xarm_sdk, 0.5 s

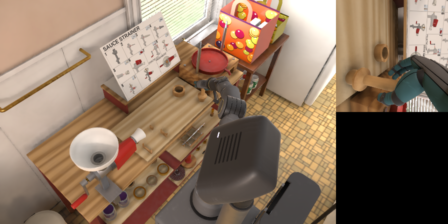R 462 -493 113, 21 -56 -80, 94 35 0, 42, tips 12 12 104, 18 66 105, 4 67 106. Base. Camera -102 424 1220, 42 -47 -78, -74 -67 1
arm.set_servo_cartesian([462.2, -493.2, 113.1, 179.9, 36.7, 110.5])
arm.set_gripper_position(440)
arm.move_thumb(12.4, 12.3, 104.4)
arm.move_index(18.0, 66.1, 105.0)
arm.move_middle(3.6, 67.1, 105.5)
base.move(0.0, 0.0, 0.0)

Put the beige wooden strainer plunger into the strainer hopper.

arm.set_servo_cartesian([462.2, -493.6, 112.6, 179.9, 36.7, 110.4])
arm.set_gripper_position(172)
arm.move_thumb(12.5, 26.0, 104.4)
arm.move_index(17.9, 53.4, 105.0)
arm.move_middle(3.6, 53.1, 105.6)
